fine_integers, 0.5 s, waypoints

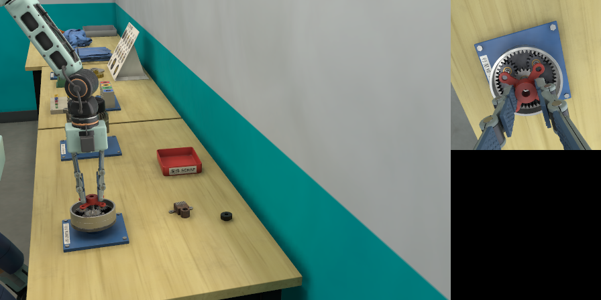R 331 -162 896, 0 -1 -100, 100 1 0, 29. Base. Camera 305 -1479 1486, 26 90 -35, 96 -27 1
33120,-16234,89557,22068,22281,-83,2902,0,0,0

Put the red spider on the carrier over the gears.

33117,-16245,89086,22068,22272,-81,1544,1,9,0
